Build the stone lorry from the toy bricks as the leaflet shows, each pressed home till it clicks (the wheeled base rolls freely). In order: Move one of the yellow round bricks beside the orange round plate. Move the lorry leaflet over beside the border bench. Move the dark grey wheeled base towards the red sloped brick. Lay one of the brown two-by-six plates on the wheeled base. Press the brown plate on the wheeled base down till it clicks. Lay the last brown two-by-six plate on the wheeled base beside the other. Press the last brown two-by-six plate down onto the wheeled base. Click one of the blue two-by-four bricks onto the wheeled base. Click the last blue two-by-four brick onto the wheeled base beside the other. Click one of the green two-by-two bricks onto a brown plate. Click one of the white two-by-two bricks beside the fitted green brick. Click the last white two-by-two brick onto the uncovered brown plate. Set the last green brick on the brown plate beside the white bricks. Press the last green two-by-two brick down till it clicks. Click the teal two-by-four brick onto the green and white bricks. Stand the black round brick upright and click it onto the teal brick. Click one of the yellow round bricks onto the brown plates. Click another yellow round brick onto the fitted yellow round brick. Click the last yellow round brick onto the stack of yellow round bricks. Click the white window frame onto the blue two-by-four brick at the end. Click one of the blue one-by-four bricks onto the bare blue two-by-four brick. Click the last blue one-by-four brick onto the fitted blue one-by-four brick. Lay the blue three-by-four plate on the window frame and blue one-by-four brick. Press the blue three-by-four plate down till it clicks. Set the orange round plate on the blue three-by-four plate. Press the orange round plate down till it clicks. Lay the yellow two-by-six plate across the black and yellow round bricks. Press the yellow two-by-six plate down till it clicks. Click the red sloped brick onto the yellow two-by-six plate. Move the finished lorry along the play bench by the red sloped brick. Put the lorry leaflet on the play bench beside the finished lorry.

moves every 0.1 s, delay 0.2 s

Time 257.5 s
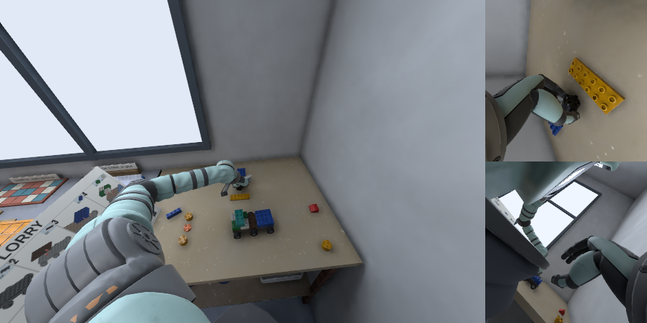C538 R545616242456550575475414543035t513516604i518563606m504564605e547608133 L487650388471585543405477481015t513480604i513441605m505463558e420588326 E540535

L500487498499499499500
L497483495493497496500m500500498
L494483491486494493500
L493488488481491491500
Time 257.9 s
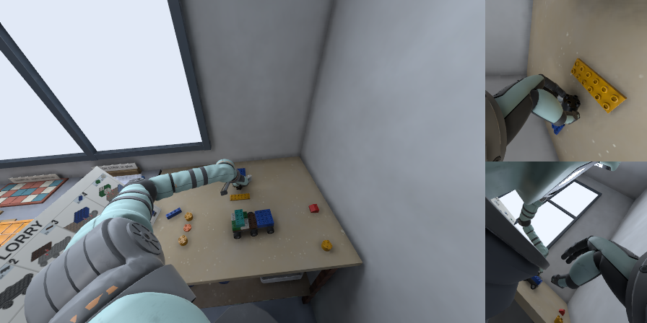C538 R545616242456550575475414543035t513516604i518563606m504564605e547608133 L487648388471586542405477481015t513480604i513441605m505463555e419586326 E540535

L492494486477489490500m500499498
L491497486476488488500
L490498486476488488500
L490499485476489487500
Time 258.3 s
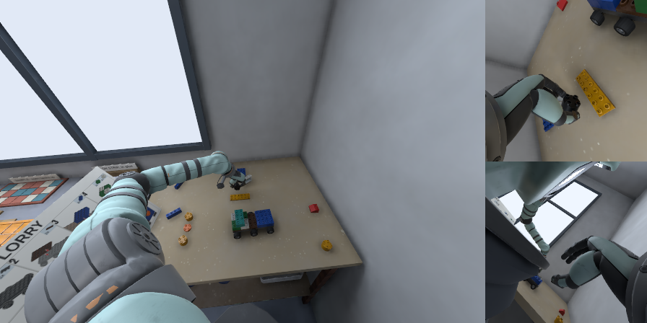C538 R545616242456550575475414543035t513516604i518563606m504564605e547608134 L485644382479597514405483474015t513480604i513441605m505463554e416581327 E540535

L490500485477489486500
L490501485477489486500
L490502484477489485500
L490503484478489484500
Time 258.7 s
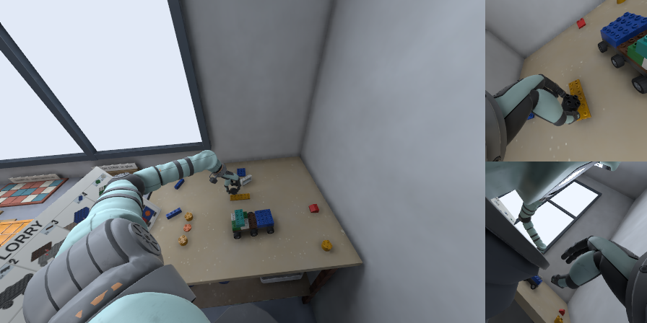C538 R545616242456550575475414543035t513516604i518563606m504564605e547608133 L481644376496598481407490464016t513480604i513441605m505462552e413581325 E540535

L490504483479489483500
L490504483480489483500
L490505484480489483500e500528480
L491505485481490484500e503532477
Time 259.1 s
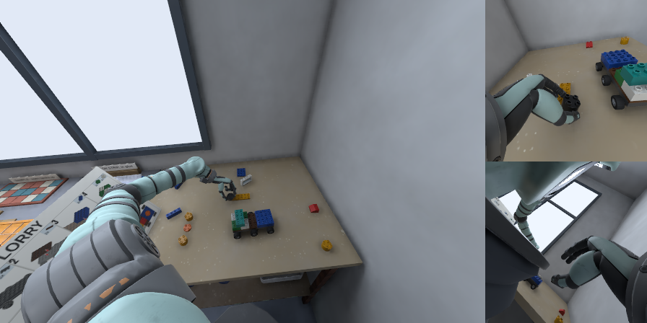C538 R545616242456550575475414543035t513516604i518563606m504564605e547608133 L477645367528581448414497449016t513480604i513441605m505462552e411587320 E540535

L493505486484491486500e505529479
L496506490489494491500e507521485
L498507494494497496500e507513492
L500505497498499498500
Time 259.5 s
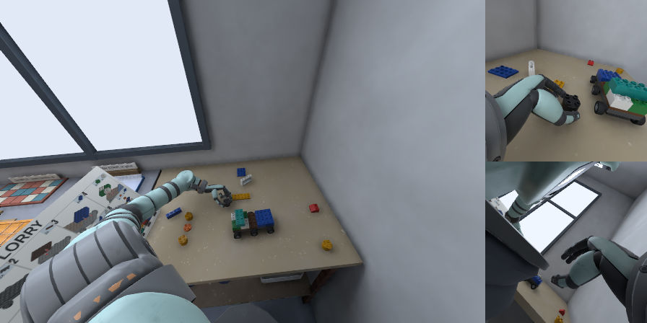C539 R545616242456550575475414543035t513516604i518563606m504564605e548607133 L474647361551557436422500438016t513480604i513441605m505462552e411599311 E540535

hold
hold
L500498499
hold
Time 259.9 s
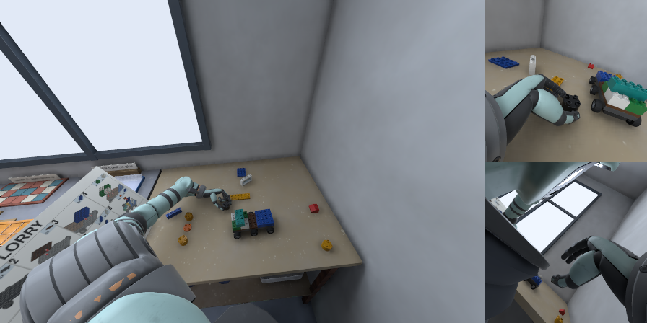C538 R545616242456550575475414543035t513516604i518563606m504564605e547607133 L473650359558548434425501434016t513480604i513441605m505462552e413603309 E540535

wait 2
L500501499
L500504499499500501500
L501506500e508506499
L501505500500500500500e509508498
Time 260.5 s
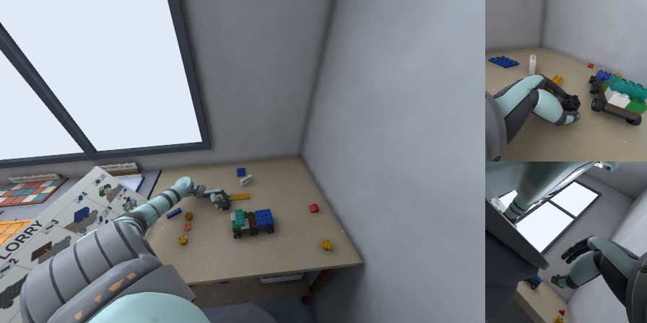C538 R545616242456550575475414543035t513516604i518563606m504564605e547607133 L473650359558549434425501434016t513480604i513441605m505462552e413603309 E540535

L500502499
L500500499
hold
hold
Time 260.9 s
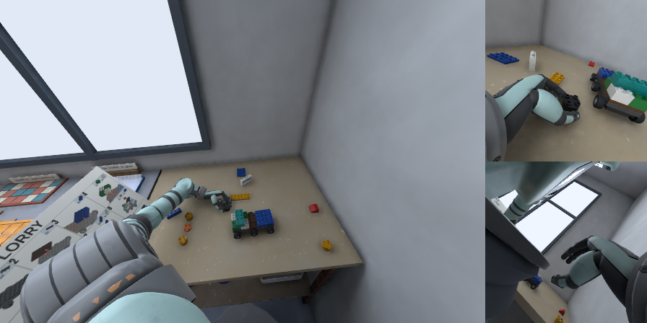C538 R545616242456550575475414543035t513516604i518563606m504564605e547608134 L473653359558548434425500434016t513480604i513441605m505462552e416606308 E540535

Lt500496499i500505499
Lt499500500i500501500
Lt500501500i500499500
Lt500501500i500498500
Lt500502500i500497500
Lt500503500i500497500
Lt500508500i500492500m500501504
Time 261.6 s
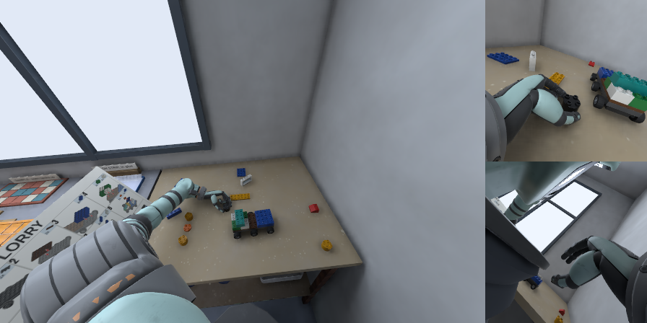C538 R545616242456550575475414543035t513516604i518563606m504564605e547608134 L473653359557548434425500434018t513482604i513440605m505462552e416606309 E540535

Li500491500m500502506
Li500491500m500501507
Lt500502500m500500505
L500496499i500499500m500499504
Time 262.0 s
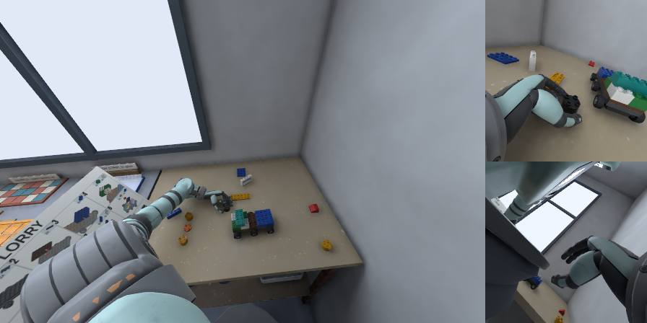C538 R545616242456550575475414543035t513516604i518563606m504564605e547608134 L473653359557548434425500434027t513488604i513433605m505463556e416606308 E540535

L500493499i500502500
L500488500i500504500m500500502e497501496
L501481500e495501495
L501480499
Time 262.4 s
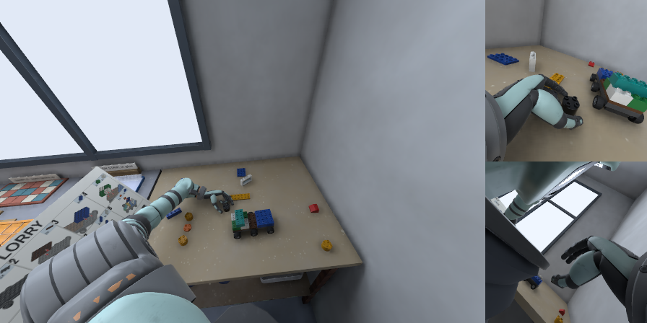C538 R545616242456550575475414543035t513516604i518563606m504564605e547608134 L473652359557548434425500434031t513490604i513428605m505463561e415605308 E540535

L500485499
L500491499
L501495499
hold
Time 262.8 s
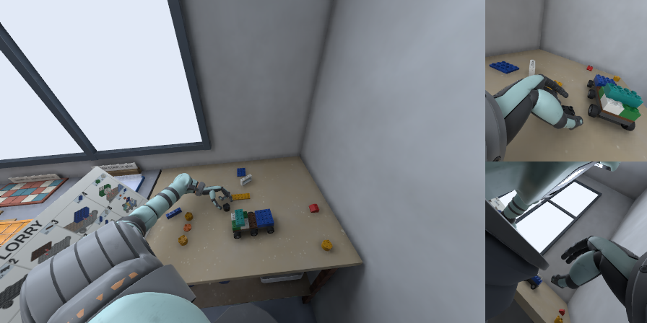C538 R545616242456550575475414543035t513516604i518563606m504564605e547607134 L473645359557549434425500434029t513490604i513432605m505464562e413604307 E540535

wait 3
Li500499500
Lt499505501i501494501m499499510
Lt499512501i504487501m499491527
Lt500517499i505482499m499467539
Lt500516498i505488499m501450532
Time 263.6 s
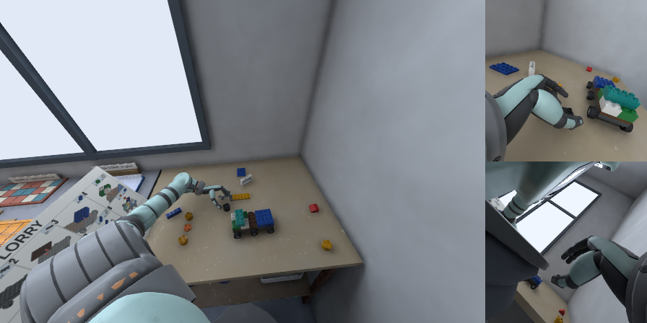C539 R545616242456550575475414543035t513516604i518563606m504564605e547607133 L473644359557548434425500434031t513491605i513430605m505464564e412604306 E540535

Li504492499m501462516
Li502496499m501475503
Lm501489499
hold
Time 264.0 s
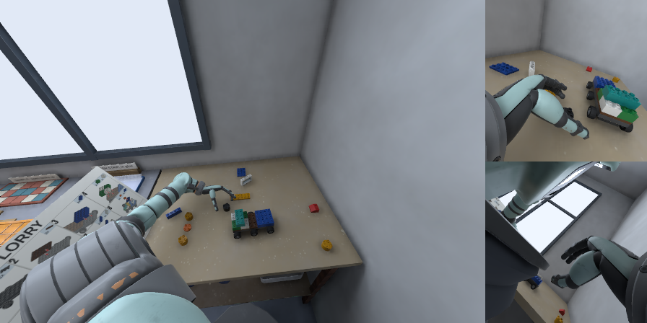C539 R545616242456550575475414543035t513516604i518563606m504564605e547607133 L473644359557548434425500434080t512509604i519413605m505421606e412604306 E540535

Lt500494502i500502501m500502500
L500498500502500502500t500488501i500508501m500509500
L500498499505501504500t500485501i500512501m500512500
L501497499510503507500t500488500i501512500m500512500
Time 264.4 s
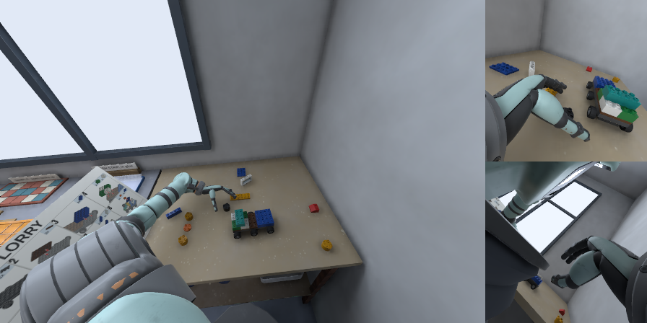C539 R545616242456550575475414543035t513516604i518563606m504564605e547607133 L473644359557548434425500434080t512510603i520411604m506411605e412604306 E540535

L502496499515504511500t500490500i501510500m500512500
L502495498518505514500t500496500i500511500m500511500
L502495497521505516500t500494500i500504500m500505500
L503495497522506516500i500504500m500504500
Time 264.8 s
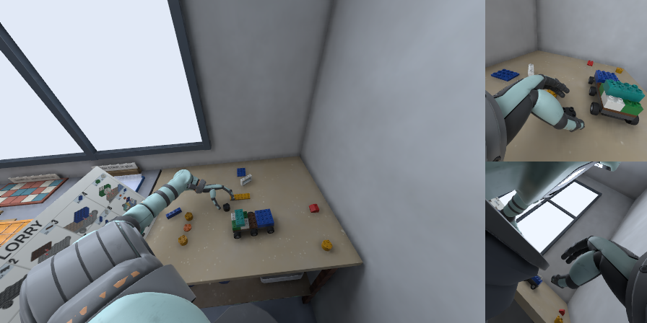C539 R545616242456550575475414543035t513516604i518563606m504564605e547607133 L473644359549564440422501437055t512494605i520426605m506426605e409602305 E540535

L503496497522506516500i500501500
L502497497523506515500t501490499i499506500m500506499
L502497497523506514500t500501500i500501500m500501500
L503497498521505513500t500501500i500501500e495500492
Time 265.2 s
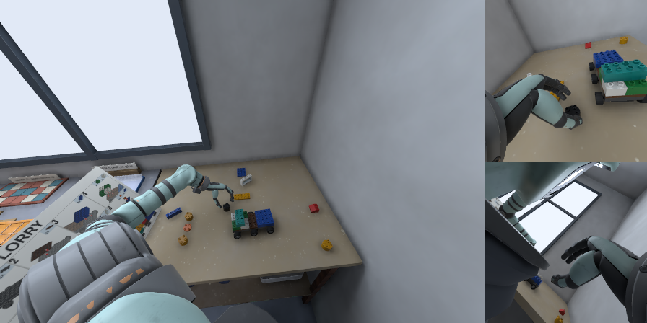C538 R545616242456550575475414543035t513516604i518563606m504564605e547607134 L473643359526589462417500444043t512489605i520432606m505433605e403598303 E540535

L502498497519504512500
L502498498514503508500
L501498499508502505500
L500498499504501503500
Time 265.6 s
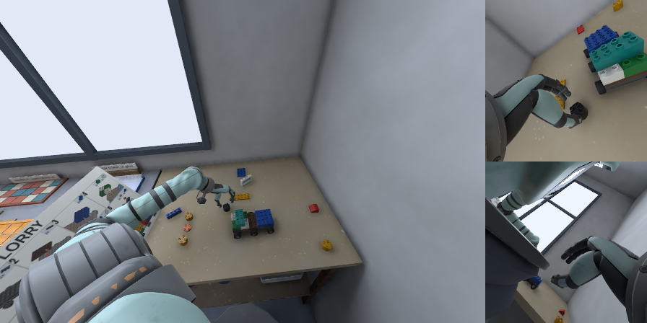C538 R545616242456550575475414543035t513516604i518563606m504564605e547608134 L474643359505600493413500451040t513487605i520434606m506434605e401597300 E540535

hold
hold
hold
hold
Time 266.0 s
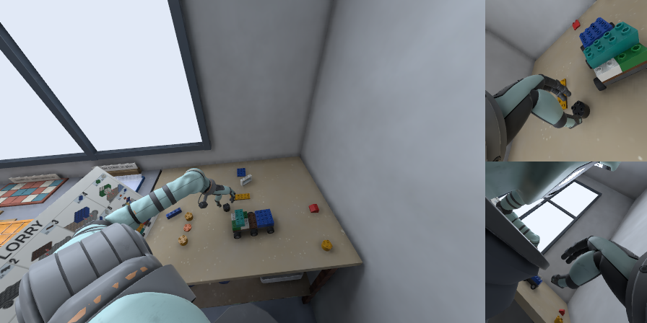C538 R545616242456550575475414543035t513516604i518563606m504564605e547608134 L474643359500600500412500453041t513488605i520434606m506434605e400597299 E540535

hold
L501499500
L501500500
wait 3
L500502499
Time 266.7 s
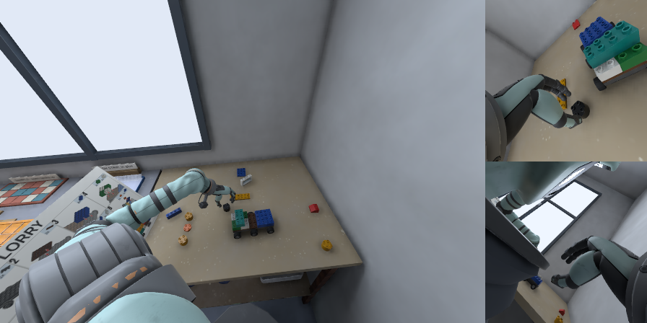C538 R545616242456550575475414543035t513516604i518563606m504564605e547608134 L474644359500600500412500453041t513488605i520434606m506434605e400597299 E540535

L499506499
L499510500
L500513500
L500511500
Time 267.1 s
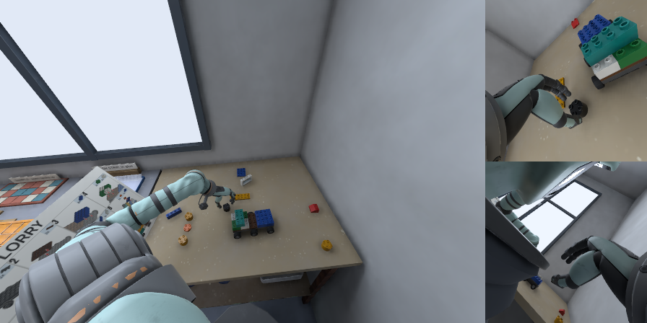C538 R545616242456550575475414543035t513516604i518563606m504564605e547608134 L473645359500600500412500453041t513488605i520434606m506434605e401598299 E540535

L500508499
hold
hold
Lt500497500i500503500m500503500
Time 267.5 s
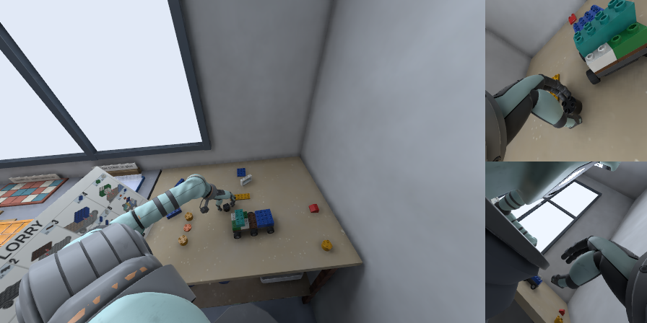C538 R545616242456550575475414543035t513516604i518563606m504564605e547608134 L473651359500600500412500453041t513488605i520434606m506434605e402601298 E540535

L500499500t500495500i500506500m500505500
Lm500505500
Lt500495500i500506500m500505500
Lt500496500i500506500m500505500
Lt500496500i500506500m500505500
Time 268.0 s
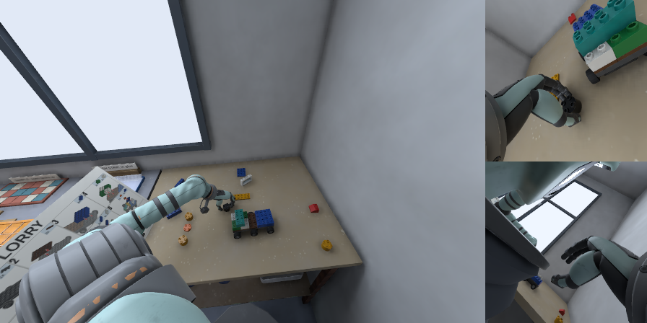C538 R545616242456550575475414543035t513516604i518563606m504564605e547608134 L473651359500600500412500453033t513484605i520439606m505438605e402601298 E540535

Lt500501500i500501500m500505500
Lt500497499i500503499m500501499
Lt501491498i499505498m500502498
Lt501486497i499506498m500503498
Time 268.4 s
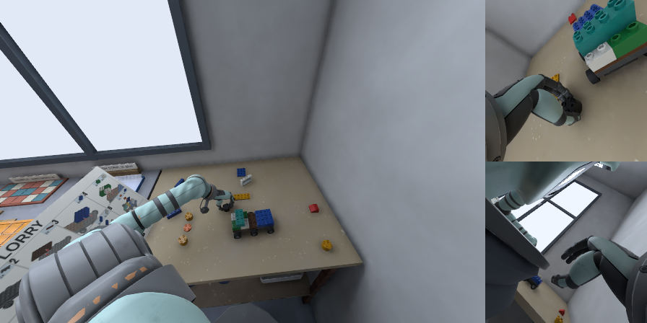C538 R545616242456550575475414543035t513516604i518563606m504564605e547608134 L473651359500600500412500453027t513483605i520443606m505443606e402601298 E540535

Lt501489498i499505499m500503499
hold
Li499506499
hold
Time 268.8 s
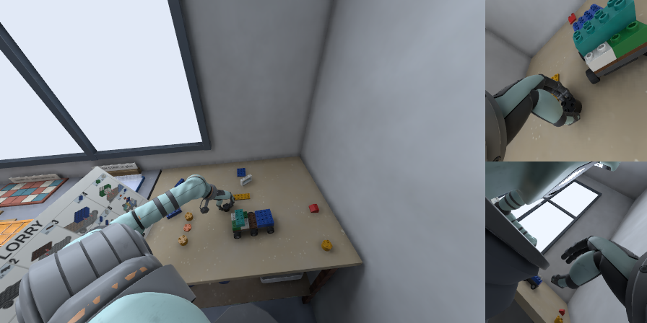C538 R545616242456550575475414543035t513516604i518563606m504564605e547608134 L473651359500600500412500453026t512482604i520443605m506443605e402601298 E540535

Lm500504499
L501497500t501490498
L501492500t501489498
L501485499i499507498
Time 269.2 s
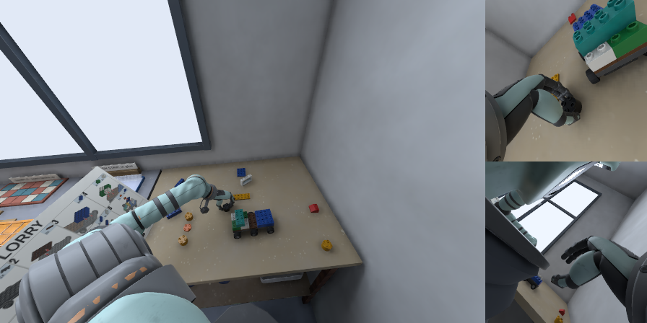C538 R545616242456550575475414543035t513516604i518563606m504564605e547608134 L473651359500600500412500453026t513481604i520443606m506443605e402601298 E540535

L501474497
L504464493500503500500e492484507
L512462483500508500500t501488497m499505498
L520465472500513500500t501487497i499507498
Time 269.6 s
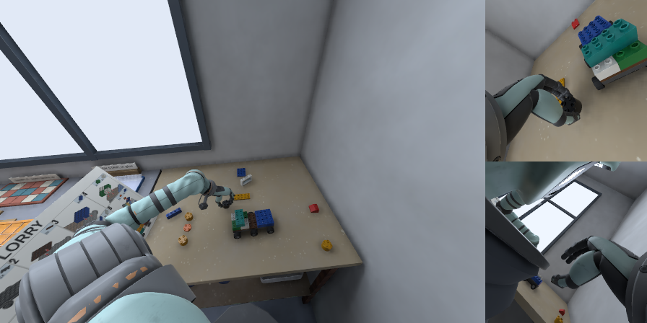C538 R545616242456550575475414543035t513516604i518563606m504564605e547608134 L474642358500600500412500453026t512481604i520443605m506443605e400597299 E540535

L524470466499516500500
L526476464499517500500
L524484467500516500500e505497510
L519493472500513500500
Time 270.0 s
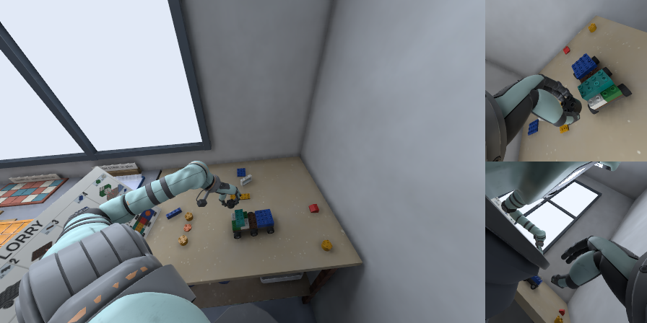C538 R545616242456550575475414543035t513516604i518563606m504564605e547608134 L481630348499600501405500469025t512481604i520443605m505443605e398590304 E540535

L511502483499508499500
L504508494
L501507499
hold
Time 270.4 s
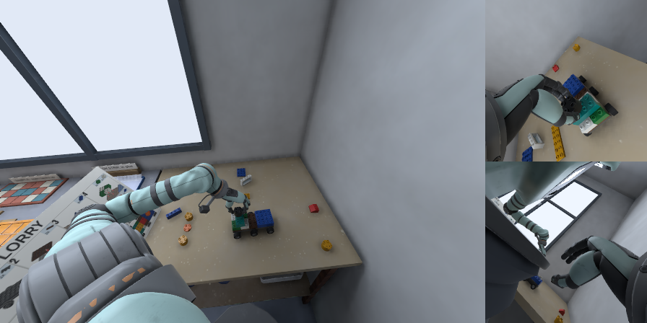C538 R545616242456550575475414543035t513516604i518563606m504564605e547608134 L489627337500600501401500487025t512481604i520443605m505443605e400590307 E540535

hold
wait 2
L501500500499500500500
L502502501498500499500
L502503501
